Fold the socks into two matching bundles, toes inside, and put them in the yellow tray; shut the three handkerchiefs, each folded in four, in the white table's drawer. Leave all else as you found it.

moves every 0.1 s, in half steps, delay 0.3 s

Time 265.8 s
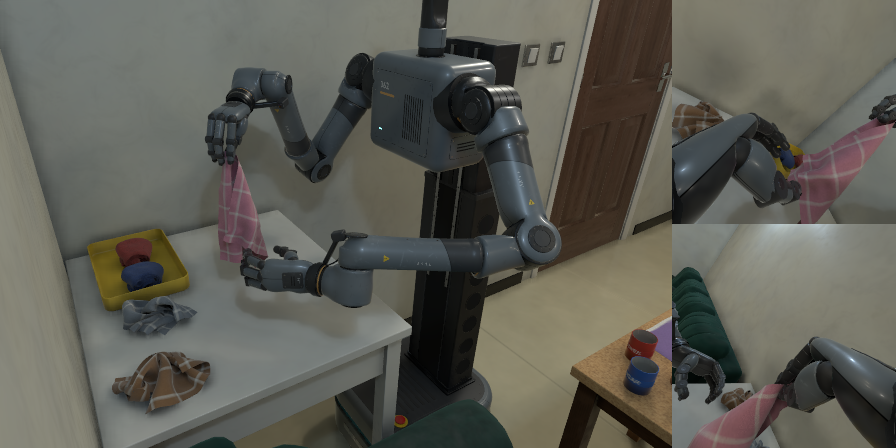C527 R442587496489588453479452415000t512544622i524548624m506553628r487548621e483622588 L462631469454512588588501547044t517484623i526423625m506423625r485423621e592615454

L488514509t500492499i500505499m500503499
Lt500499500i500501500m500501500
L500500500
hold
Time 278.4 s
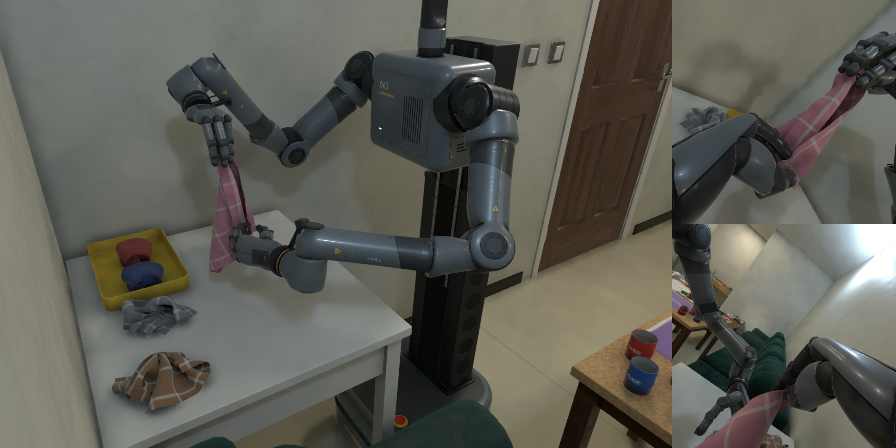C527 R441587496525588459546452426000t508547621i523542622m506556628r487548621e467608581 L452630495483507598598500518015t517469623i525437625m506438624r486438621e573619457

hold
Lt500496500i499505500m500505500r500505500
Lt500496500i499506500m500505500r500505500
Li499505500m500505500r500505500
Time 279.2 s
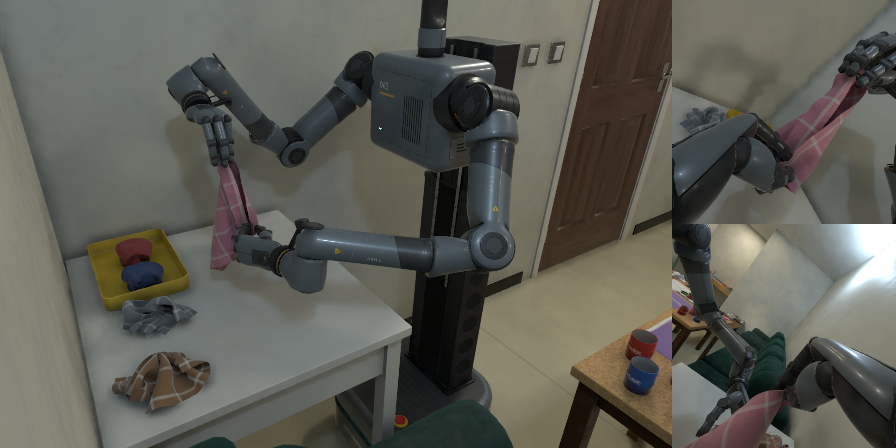C527 R441587496525588459546452426000t508547621i523542622m506556628r487548621e467608581 L452630495483507598598500517001t517463623i524446625m506446625r487446621e573619457

Lt500494500
Lt500495500
Lt502484494i499510496m500506497
Lt504469486i498519491m500511494
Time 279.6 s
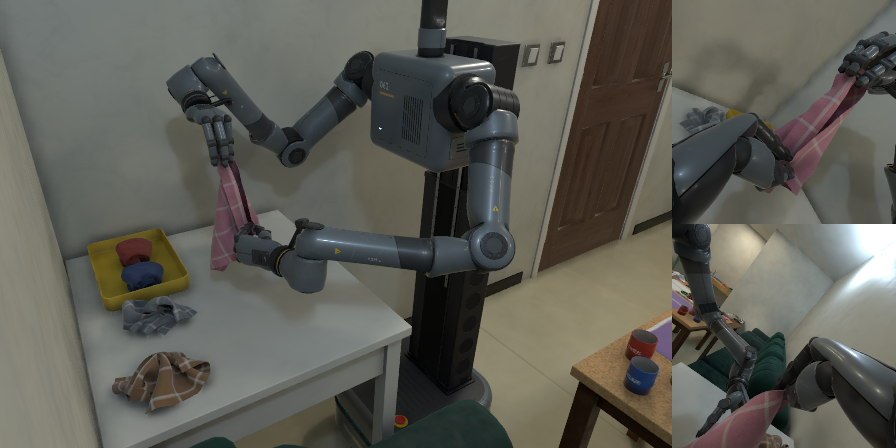C527 R441587496525588459546452426000t508547621i523542622m506556628r487548621e467608581 L452630495483507598598500518000t516463624i524449625m506450625r487452621e573619457

Lt507459477i498525487m500514492
Lt507460478
hold
hold
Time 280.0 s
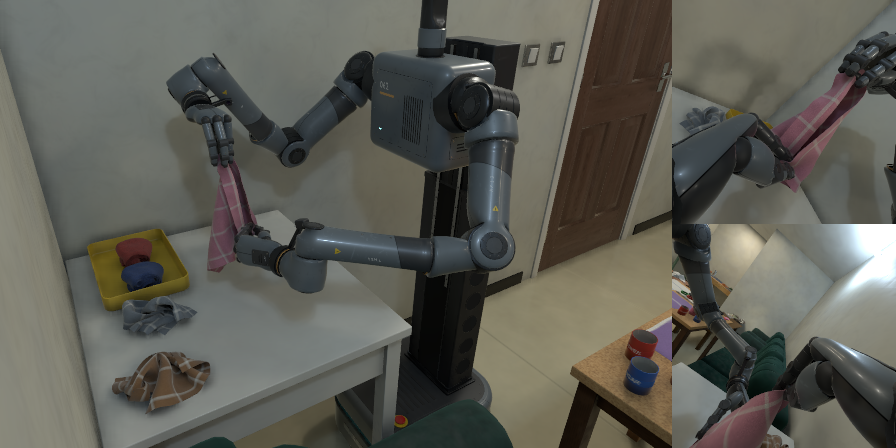C527 R441587496525588459546452426000t508547621i523542622m506556628r487548621e467608581 L452630495482507598598500518000t516461624i524450625m506451626r487452621e573619457

hold
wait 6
R502500497501506498500 L506496487494498499500
R504500493502514497500 L515494472485496498500
R506502490503522495500 L525490456477494500500
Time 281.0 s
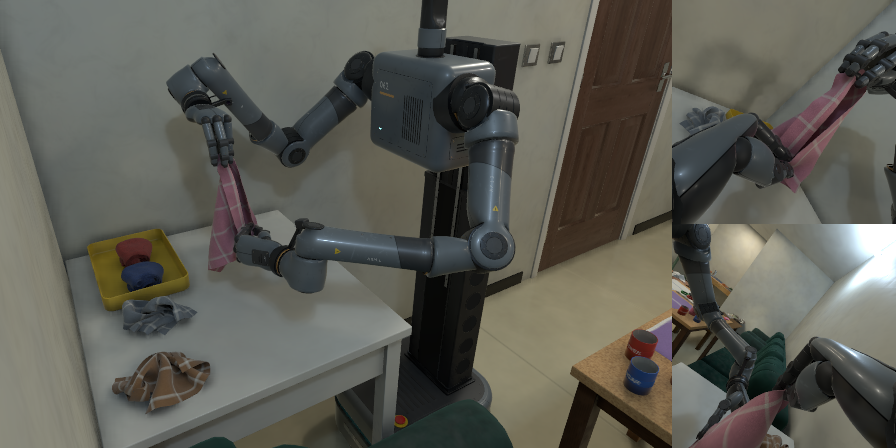C527 R441587496525587459546452426000t508547621i523542622m506556628r487548621e467608581 L452630495483507598598500517000t516460624i524450625m506451625r487452621e573619457

R508504486504528493500 L529488445471492498500
R508506486504532493500 L530486443469490497500
R508506486504532493500 L530484443469490497500e542444455
R509506485504532493500 L527482444467490496500e540442459
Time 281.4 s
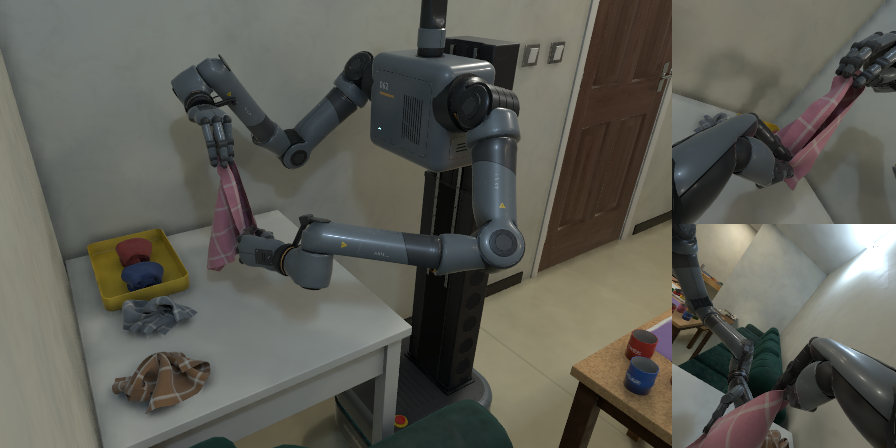C527 R442587494523588458538452421000t508547621i523542622m506556628r487548621e469610582 L455629489480518596598501520000t516460624i524450625m506451625r487452621e577615452

R509508485503532495500 L527482444467492496500e535444465
R509512485503532495500 L526480446469492497500
R511512483504532493500 L526478446469490497500
R512514481504532493500 L525478447469490497500
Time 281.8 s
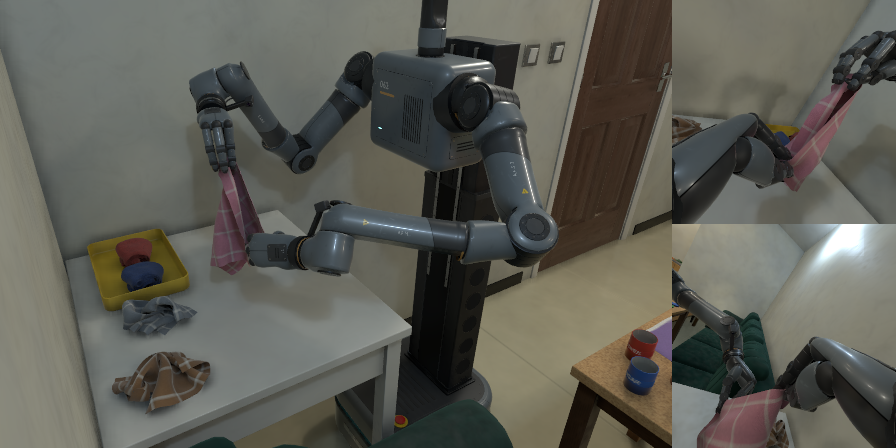C527 R443589490517588456512454412000t508547621i523541621m506556628r487548621e474615584 L462626475473544586596505527000t516460624i524450625m506452625r487452621e589601441

R513514482504532493500e517514506 L525476447466492498500
R514516481504532493500e509510512 L524474449466492498500
R515518479503530495500e513510506 L523474451469492497500i498525487
R514520478503530495500e519512495 L520474452469490497500
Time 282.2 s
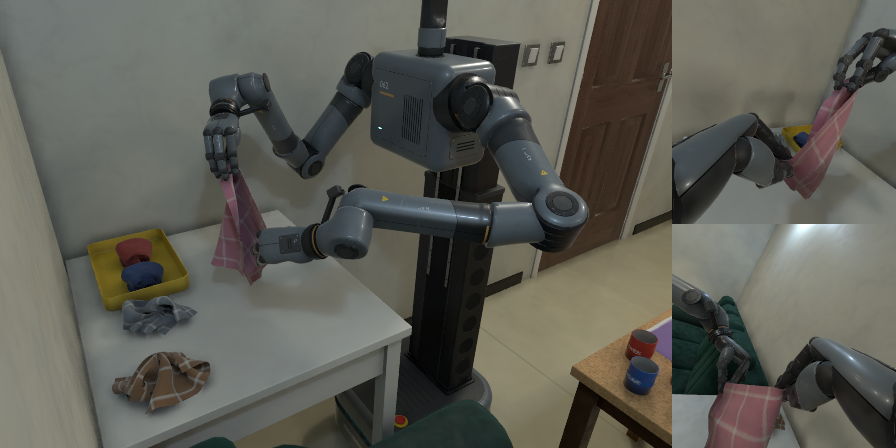C527 R445592486510589456488457411000t508547621i523541621m506556629r487548621e479619584 L468622462469564571594510532000t516459624i524450625m506452625r487452621e596589436

R516518477504532493500e513508494 L521474452469490497500
R519520477504532493500e506502499 L521474454469492497500
R519522474504532493500e508502491 L518472455467492496500
R520522472504532493500e507500485 L516470458467490496500
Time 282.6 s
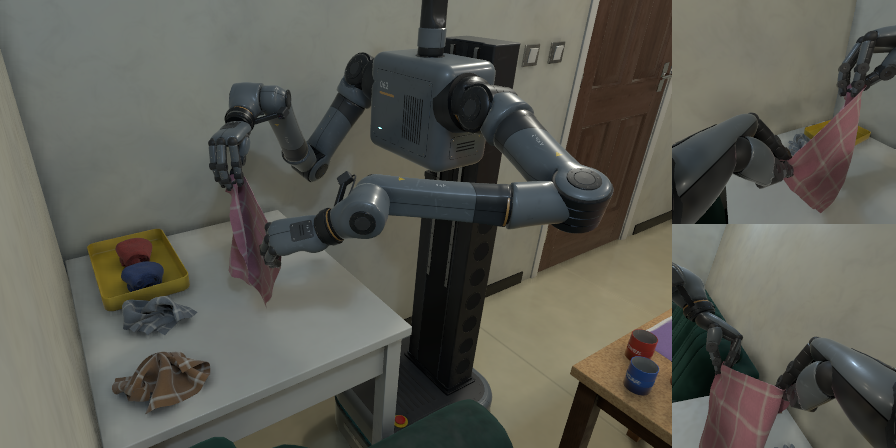C527 R448595482505590456468460414000t508547621i523541621m506556629r487547621e482621585 L472618452467578553593516535000t516459624i524449625m506452625r487452621e600581435

R521522470504530493500e498496485 L516472458469490497500
R521522470504530493500e492492483 L515472460469490497500
R519522469504530493500e492490479 L514472462469490497500
R516520474503526495500e494490480 L511476471473494498500
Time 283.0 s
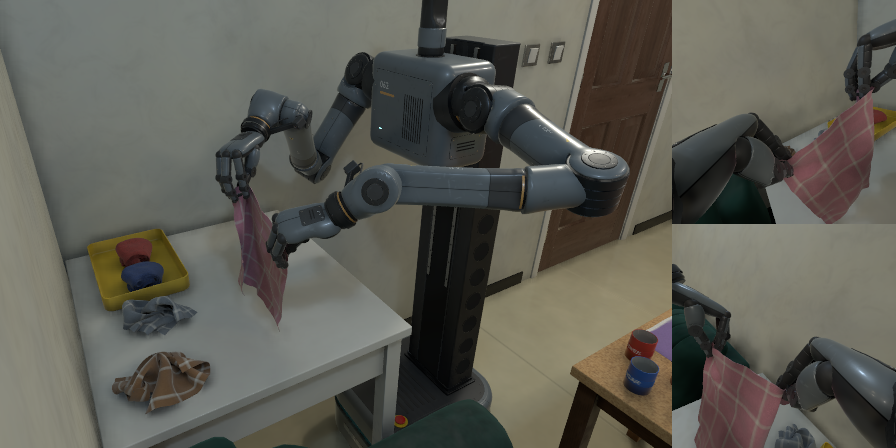C527 R452600477499591459445465424000t508547621i523540621m506556629r487547621e483621583 L476612441466589530591522536000t516459624i524449625m506452625r487452621e605574435

R513514482502518497500e495492485 L507484481480496497500
R508506491501508498500e496496491 L505492489
Re498498496
hold
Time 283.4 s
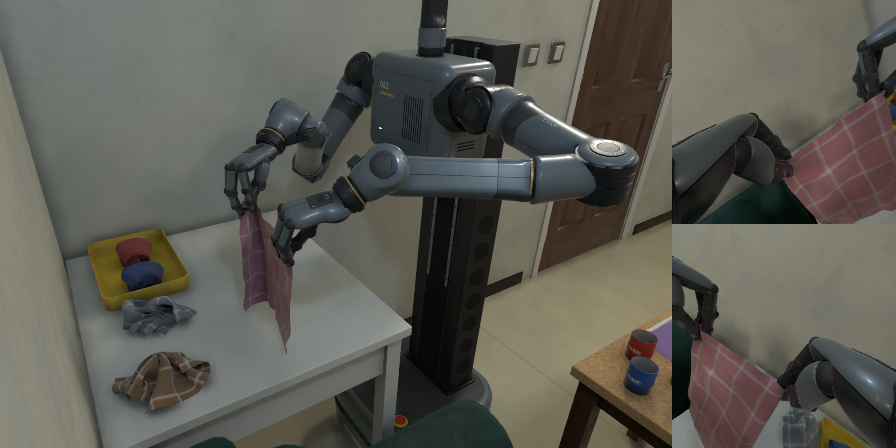C527 R456605470494593462427470438000t507547621i523540621m506556629r487547621e481619578 L479606431467594506589529536000t516459624i524449625m506452625r487452621e607570435

hold
hold
hold
hold
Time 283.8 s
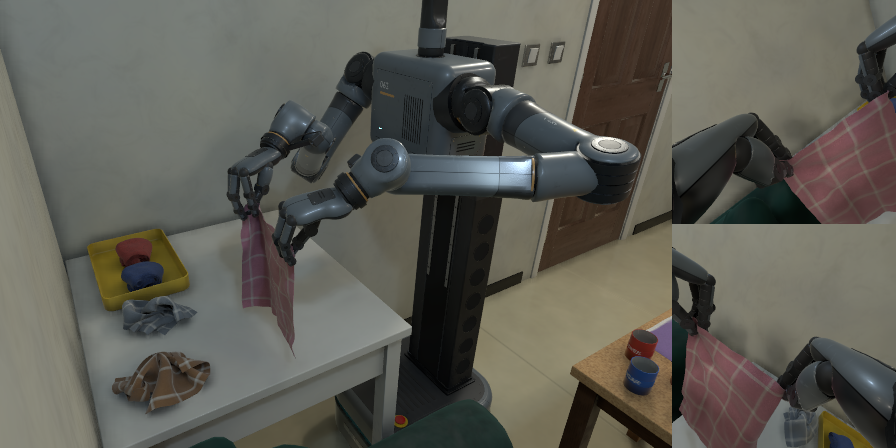C527 R456605470494593463426471439000t507547621i523540621m506556629r487548621e481619577 L480605430467594503589529536000t516459624i524449625m506453625r487452621e607569435

R500500500
hold
hold
hold
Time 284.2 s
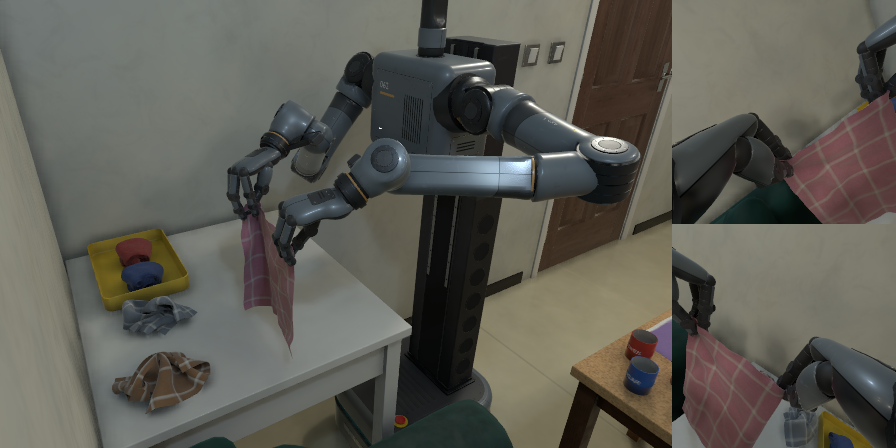C527 R456605470494593463426471439000t507547621i523540621m506556629r487548621e481619577 L480605430467594504589529536000t516459624i524449625m506453625r487452621e607569435

hold
hold
hold
hold
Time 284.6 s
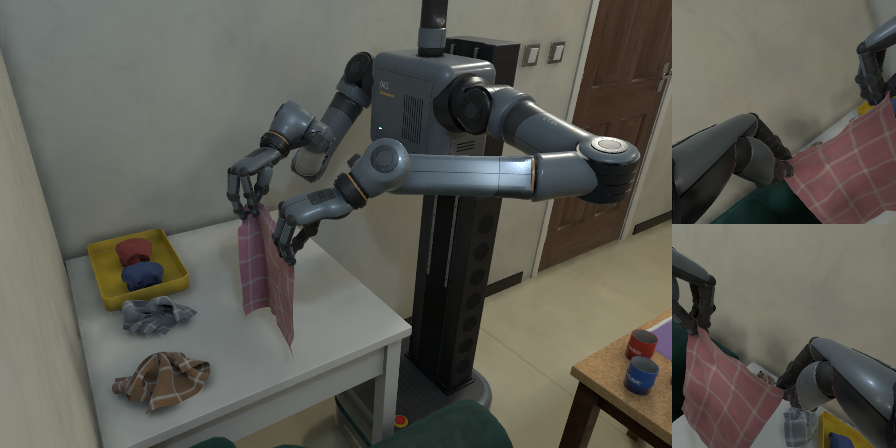C527 R456605470494593463426471439000t507547620i523539620m506556629r487548621e481619577 L480605430467594504589529536000t516459624i524449625m506453625r487452621e607569435

hold
hold
hold
hold
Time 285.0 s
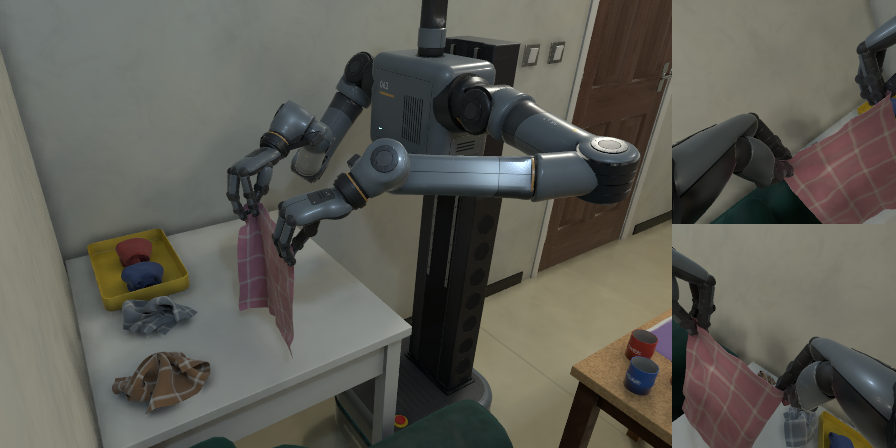C527 R456605470494593463426471439000t507547620i523539620m506556629r487548621e481619577 L480605430467594504589529536000t516459624i524449625m506453625r487452621e607569435

hold
hold
hold
hold
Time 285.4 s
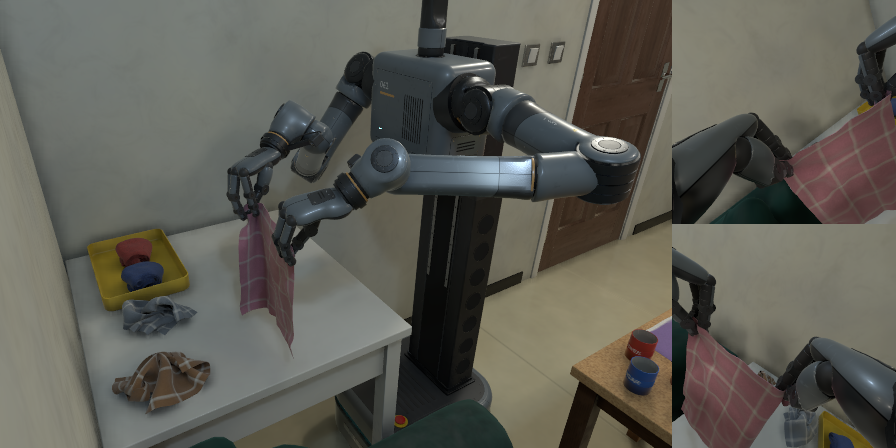C527 R456606469494593463426471439000t507547620i523539620m506556629r487548621e481619577 L480605430467594504589529536000t516459624i524449625m506453625r487452621e607569435

hold
hold
hold
hold
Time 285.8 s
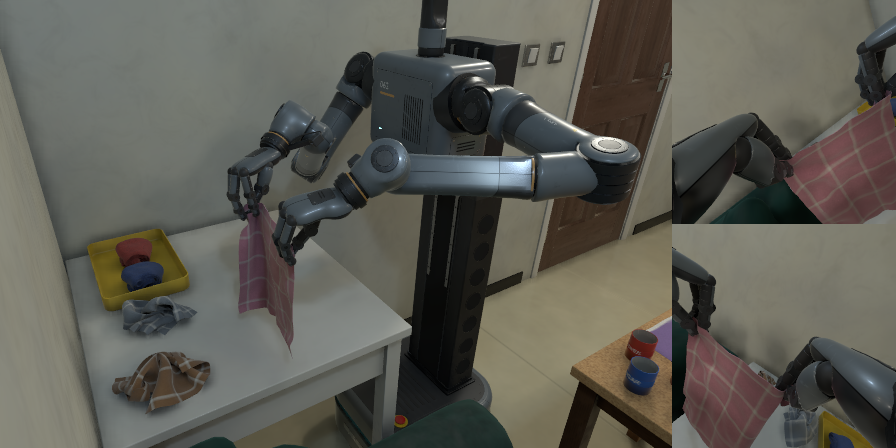C527 R457605470494593463426471439000t507547620i523539620m506557629r487548621e481619577 L480605430467594504589529536000t516459624i524449625m506453625r487452621e607569435

hold
hold
hold
hold
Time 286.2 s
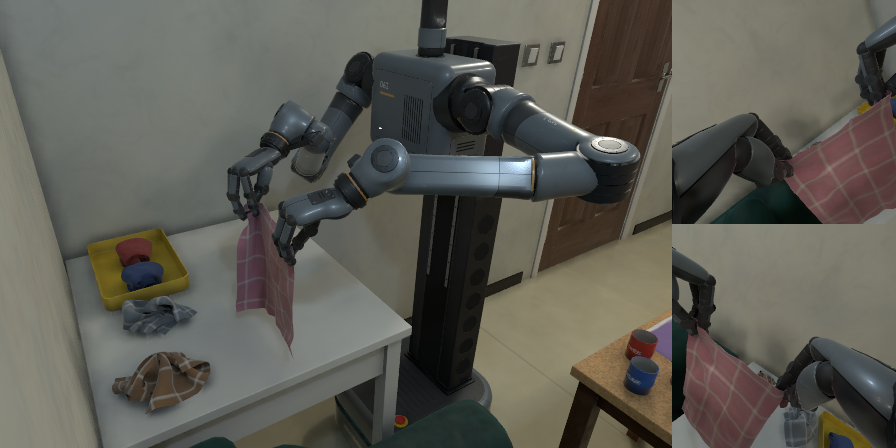C527 R456605470494593463426471439000t507548620i523539620m506557629r487548621e481619577 L480605430467594504589529536000t516459624i524449625m506453625r487452621e607569435

hold
hold
Rt514529484
hold
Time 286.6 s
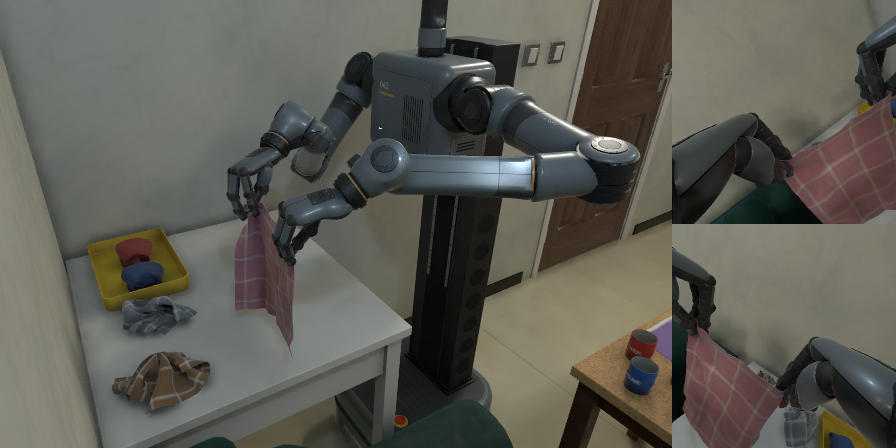C527 R457605469494593463426471439000t507548620i523539620m506557629r487548621e481619577 L480605430467594504589529536000t516459624i524449625m506453625r487452621e607569435

hold
hold
hold
hold
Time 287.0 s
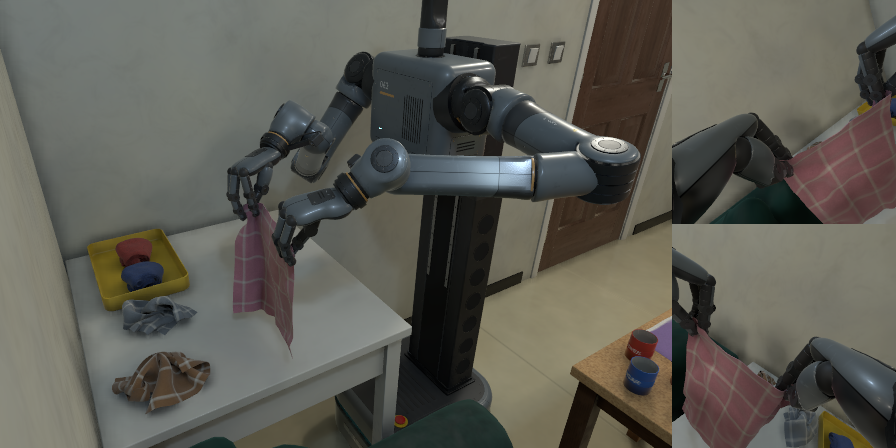C527 R457605469494593463426471439000t507548620i523539620m506557629r487548621e481619577 L480605430467594504589529536000t516459624i524449625m506453625r487452621e607569435

hold
hold
hold
hold
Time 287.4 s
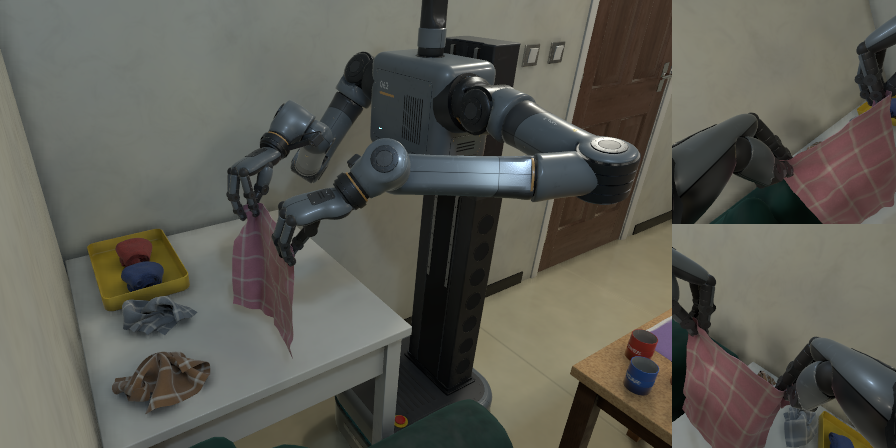C527 R456605469494593463426471439000t507548620i523539620m506557629r487548621e481619577 L480605430467594504589529536000t516459624i524449625m506453625r487452621e607569435

hold
hold
hold
hold
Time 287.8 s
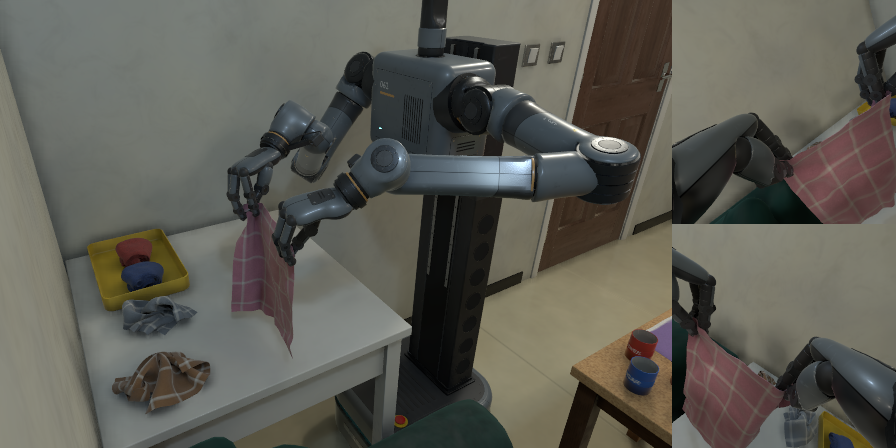C527 R456605469494593463426471439000t507548620i523539620m506557629r487548621e481619577 L480605430467594504589529536000t516459624i524449625m506453625r487452621e607569435

hold
hold
hold
hold
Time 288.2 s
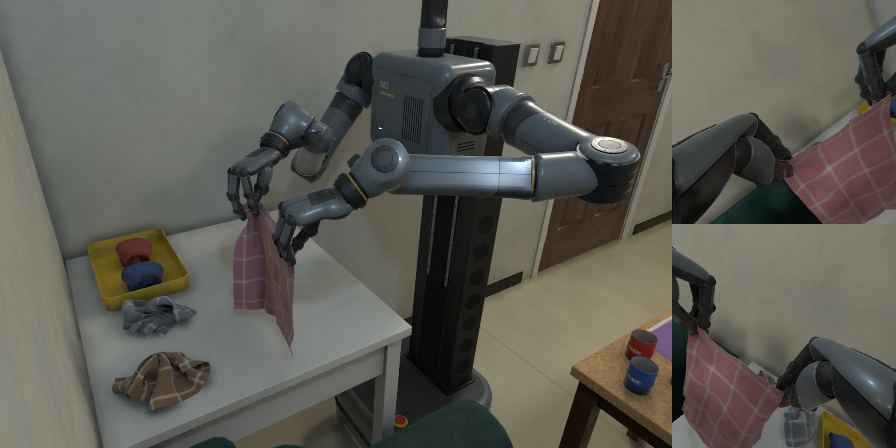C527 R456605469494593463426471439000t507548620i523539620m506557629r487548621e481619577 L480605430467594504589529536000t516459624i524449625m506453625r487452621e607569435

hold
hold
hold
hold
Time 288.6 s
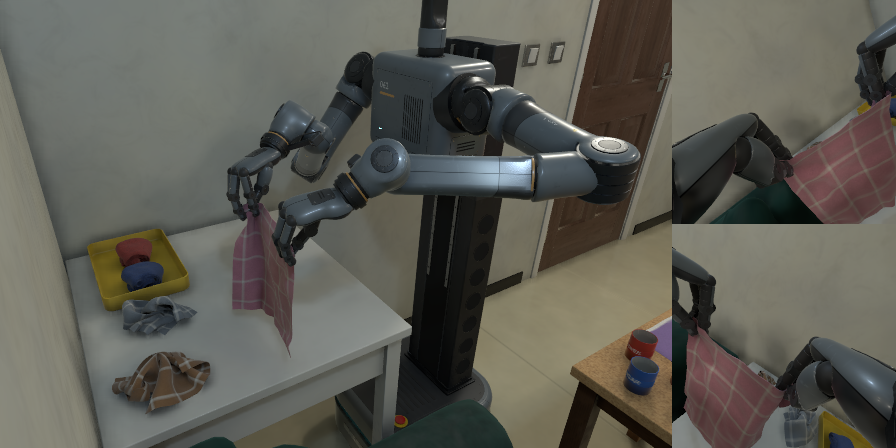C527 R456605469494593463426471439000t507548620i523539620m506557629r487548621e481619577 L480605430467594504589529536000t516459624i524449625m506453625r487452621e607569435

hold
hold
hold
hold
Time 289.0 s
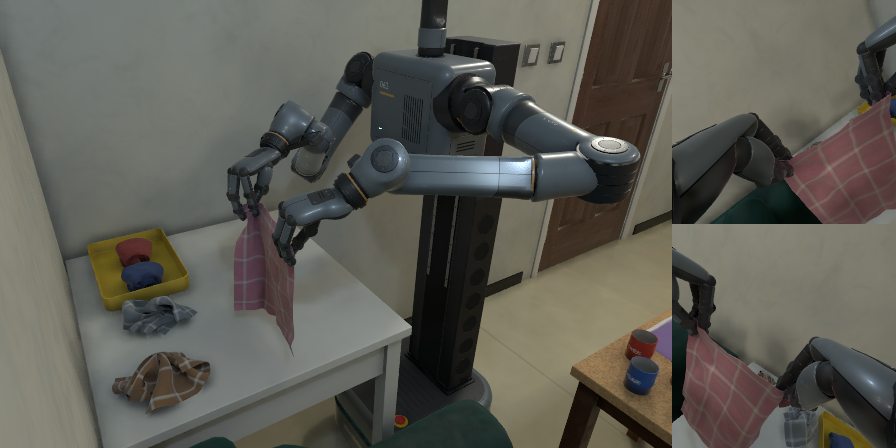C527 R456605469494593463426471439000t507548620i523539620m506557629r487548621e481619577 L480605430467594504589529536000t516459624i524449625m506453625r487452621e607569435

hold
hold
hold
hold
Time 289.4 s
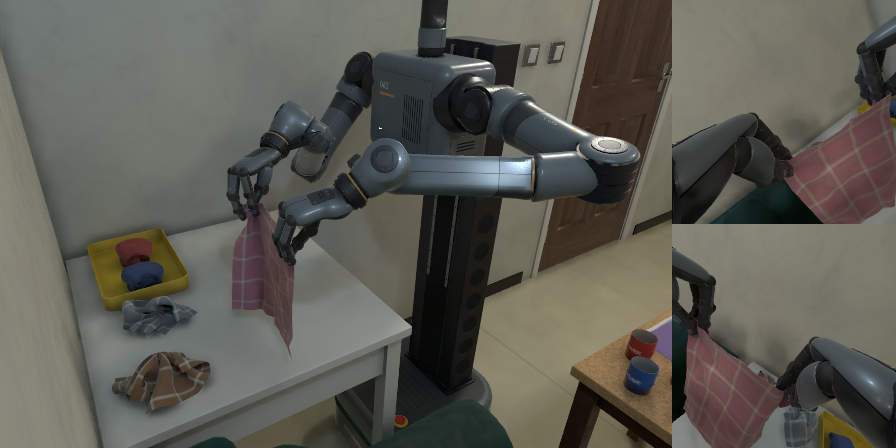C527 R456605469494593463426471439000t507548620i523539620m506557629r487548621e481619577 L480605430467594504589529536000t516459624i524449625m506453625r487452621e607569435

hold
hold
hold
hold
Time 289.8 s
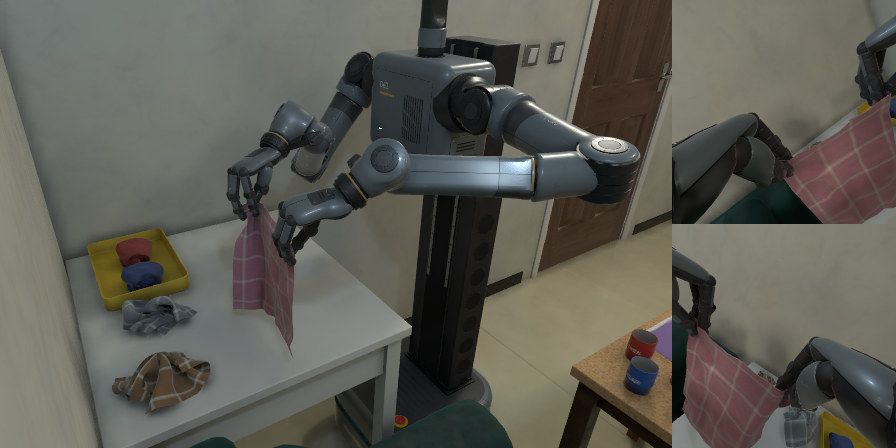C527 R456605469494593463426471439000t507548620i523539620m506557629r487548621e481619577 L480605430467594504589529536000t516459624i524449625m506453625r487452621e607569435

hold
R492500490500504500500e485488498 L492500490499498502500
R483502478501510503500e470476491 L482502475
R473506464501516506500e470470479 L473508460498498503500
R467514458500522507500e473466472 L471514452497496505500
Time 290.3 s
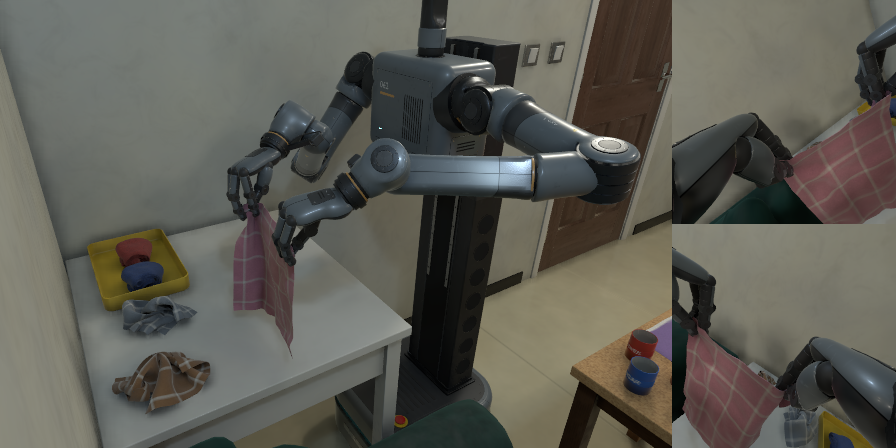C527 R456605469494593463426471440000t507548620i523539620m506557629r487548621e480618577 L480605430467594503589529536000t516459624i524449625m506453625r487453621e607570435

R479522466499524509500e485478474 L481522462496494507500
R496530483499522509500e494490487 L498530480496494507500
R517534506498514508500e505508508 L520538503496496507500
R533540523496506507500e512522526 L535540519496498507500
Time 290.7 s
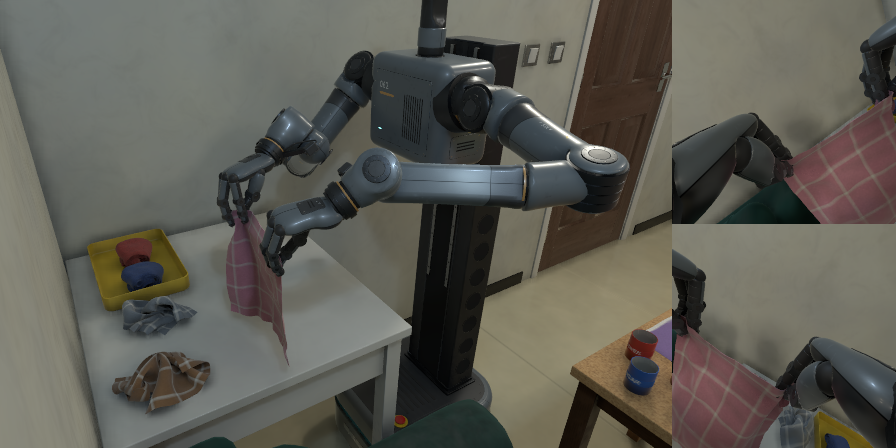C527 R450608462485592465420468450000t508548620i523539620m506557629r487548621e474611572 L474608422464593501587533538000t516459624i524449625m506453625r487453621e602576434

R541546528496500507500 L543544526496500507500
R543546526496500507500 L544546525496500507500
R541546525497500505500 L542548524496500507500
R541546525499500506500 L542550524497500505500
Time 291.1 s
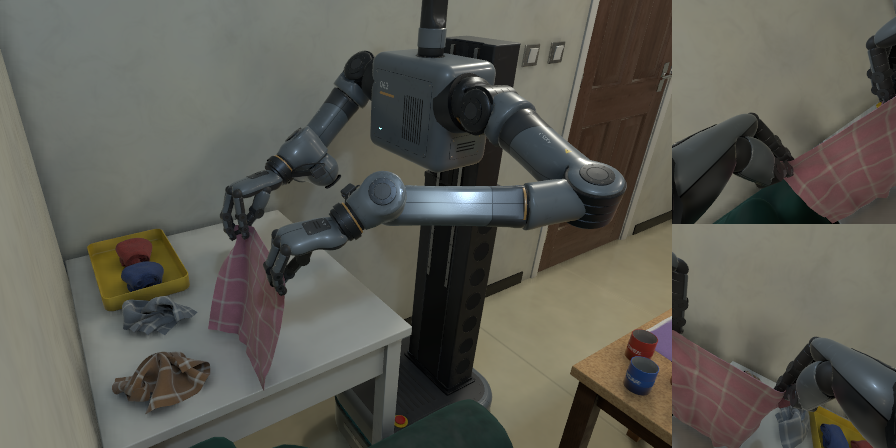C527 R453615463477591465417463458000t508548620i523539620m506557629r487548621e475613574 L477615422460592498584537539000t516459624i524449625m506453625r487453621e607582437

R543546526499500506500 L542548524497500505500
R543546526497500505500e515516533 L542546524497500505500
R540546527497500505500 L541546525499500506500
R540546527497500505500 L541548525499500506500
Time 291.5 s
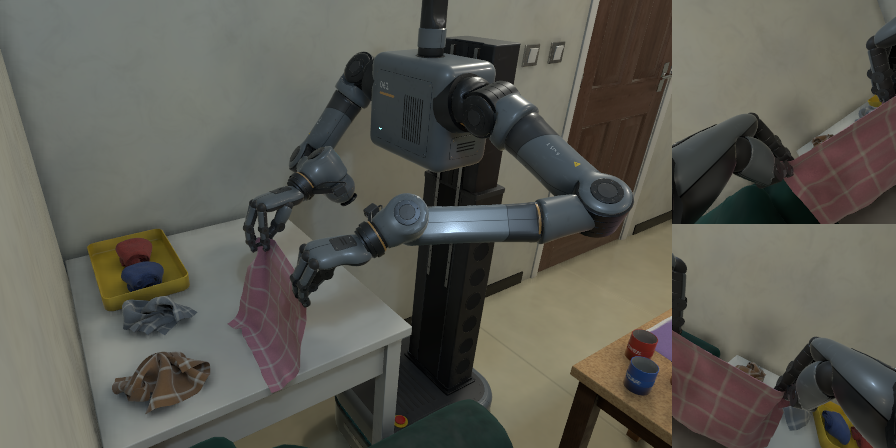C527 R464626469472588463420457459000t508548620i523539620m506557629r487548621e481620583 L488626428455589495582543538000t516459624i524449625m506453625r487453621e619593450

R543544526497500505500 L544546525497500505500
R543544526497500505500 L544546525497500505500
R543544526499500506500 L543546526497502505500
R543544526499500506500e511508523 L543546526497502505500
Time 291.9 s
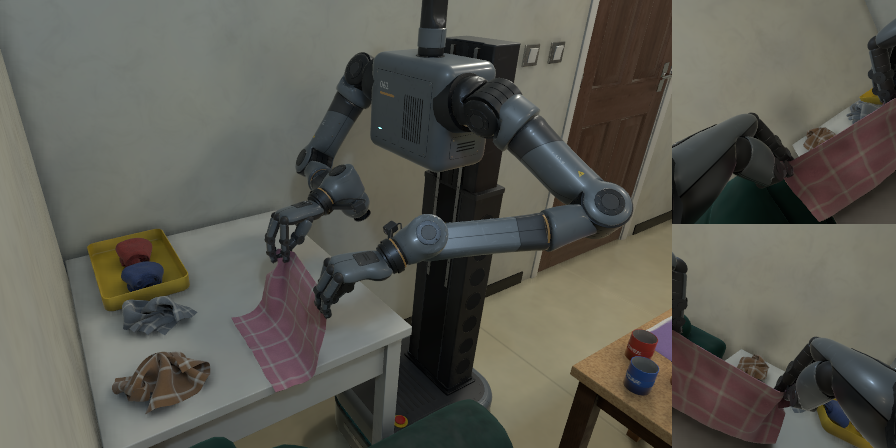C527 R473636474468586460422453460000t508548620i523539620m506557629r487548621e485624590 L497636434451587494580548537000t516459624i524449625m506453625r487453621e628601464

R541544528497500505500 L544546525497500505500
R541544528497500505500 L544544525499500506500
R544544527497500505500 L543544526499500506500
R543540526497500505500 L543542526497500505500
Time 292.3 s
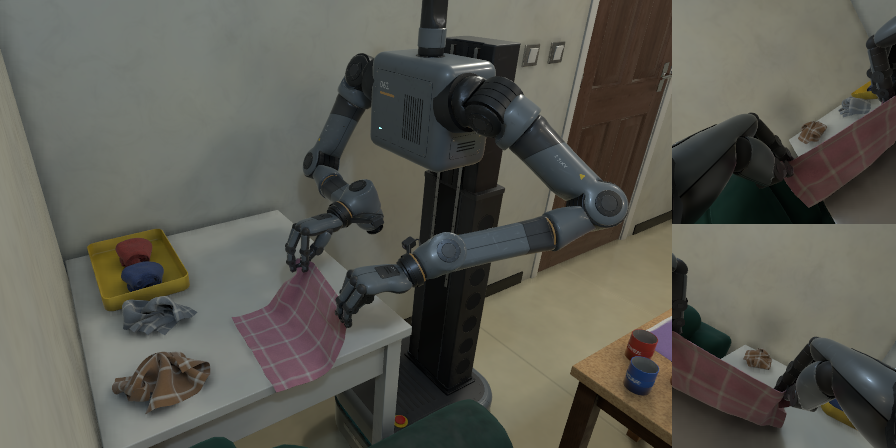C527 R481644479465584459424449461000t508548620i523539620m506557629r487548621e488626594 L505644439448585492578551535000t516459624i524449625m506453625r487453621e633604476

R534532521 L534534521498500503500
R523524516501500503500 L524526515
R512514507 L511514505501502503500
L503504499
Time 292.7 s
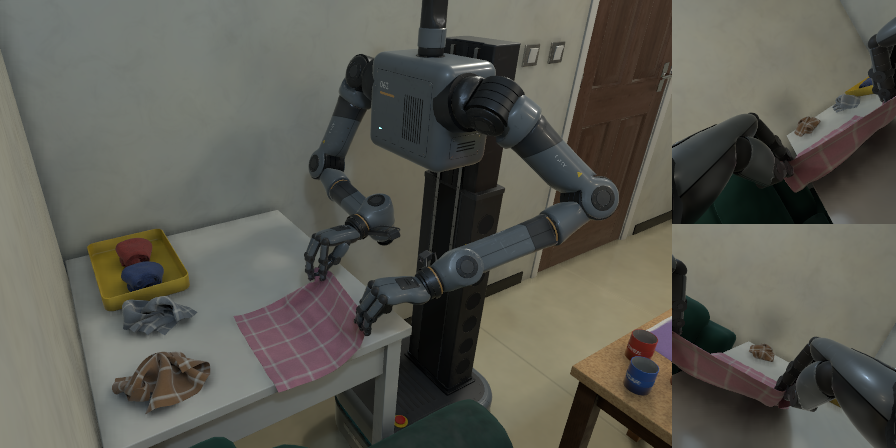C527 R492654485461581457426444462000t508548620i523539620m506557629r487548621e494628598 L516654445444582490575556535000t516459624i524449625m506453625r487453621e637606495

L498500499500500500500
hold
hold
R494492499503496495500e486494503 L493492496503500495500
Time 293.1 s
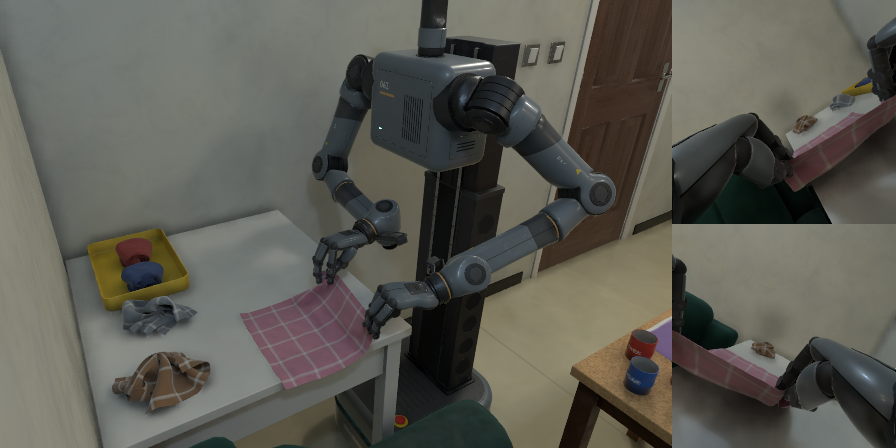C527 R494657487460581457427443462000t508548620i523539620m506557629r487548621e495629599 L518657446443581490575557534000t516459624i524449625m506453625r487453621e638606497

R489484495506492490500e481492505 L488482493505500489500
R480474490511490483500e478490505 L479474489508500484500
R475470487514488478500 L472470488511500479500
R472472485515486476500 L469470486511500474500
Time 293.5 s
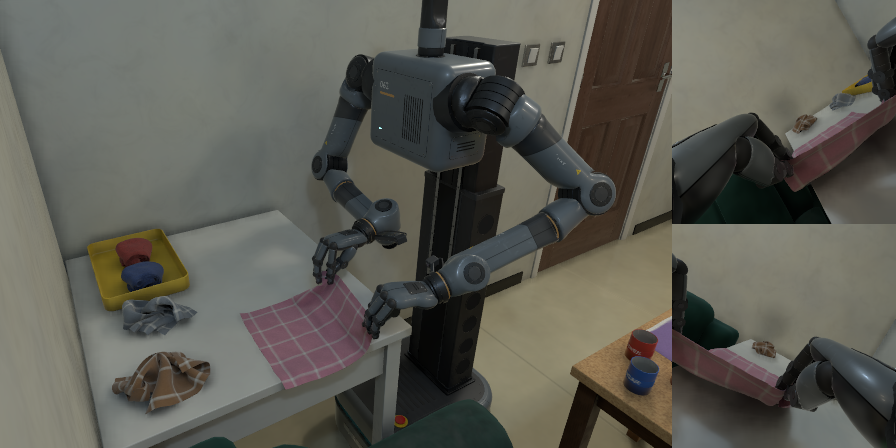C527 R494656487462582457426445461000t508548620i523539620m506557629r487548621e494628599 L518656446444583491576555535000t516459624i524449625m506453625r487453621e638606495

R470476484515486476500 L466476483511502474500
R467482482515488476500 L462484481511502474500
R463488480517492476500 L460490480512500472500
R460492478517496476500 L459492479512500472500
